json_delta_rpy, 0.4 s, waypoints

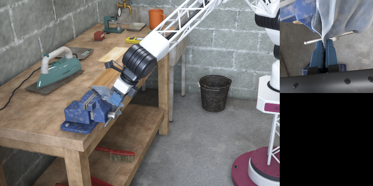R 683 946 999, 50 7 -86, -9 -99 -14, 4. Camera 203 2021 1619, 30 -84 -45, -95 -32 -4

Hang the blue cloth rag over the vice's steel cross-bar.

{"arm": {"position": {"x": -57.9, "y": 5.6, "z": -82.1}, "rotation": {"roll": 0.4, "pitch": -3.4, "yaw": 0.2}, "grip": 0.00}}
